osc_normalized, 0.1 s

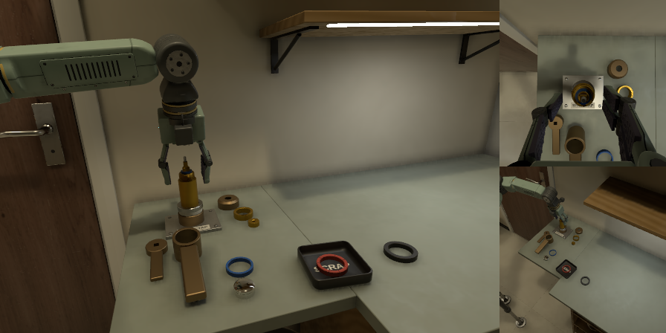R 712 -105 124, 29 7 -96, 25 -97 0, 68. Camera 86 -233 339, 95 -1 -31, -3 -100 -4

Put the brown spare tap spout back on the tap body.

[-0.075, -0.014, 0.147, 0.004, 0.024, 0.001, 0.26]
